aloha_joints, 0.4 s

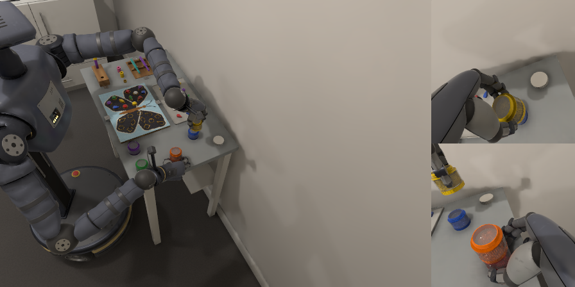R joints 27 32 -39 105 50 -46 55, 545 -30 23, -4 76 -64, 100 5 0, 47, tips 15 12 124, 24 76 126, 6 72 126, -10 40 66, -21 39 59. L joints 98 15 -100 82 65 -99 114, 617 89 138, 1 -1 -100, -66 -75 0, 41, tips 16 -17 125, 24 -74 126, 5 -73 125, -10 -42 57, -21 -41 52. Torso joints 622. Base. Camera 598 -685 1021, 9 60 -79, 99 0 11
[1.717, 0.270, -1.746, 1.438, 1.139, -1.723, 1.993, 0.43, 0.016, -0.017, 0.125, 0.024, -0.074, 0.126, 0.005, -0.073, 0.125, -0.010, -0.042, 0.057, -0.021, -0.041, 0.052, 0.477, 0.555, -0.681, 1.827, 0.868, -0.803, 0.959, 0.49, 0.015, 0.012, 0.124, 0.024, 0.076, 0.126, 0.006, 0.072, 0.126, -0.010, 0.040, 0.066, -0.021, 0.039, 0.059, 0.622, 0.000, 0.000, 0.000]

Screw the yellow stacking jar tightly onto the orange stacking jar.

[1.727, -0.113, -1.831, 0.992, 1.575, -2.012, 2.663, 0.28, 0.019, -0.060, 0.109, 0.021, -0.052, 0.120, 0.005, -0.052, 0.117, -0.010, -0.042, 0.057, -0.021, -0.041, 0.052, 0.476, 0.555, -0.681, 1.828, 0.866, -0.803, 0.960, 0.28, 0.019, 0.053, 0.113, 0.022, 0.055, 0.120, 0.006, 0.054, 0.118, -0.010, 0.040, 0.063, -0.021, 0.039, 0.056, 0.622, 0.000, 0.000, 0.000]
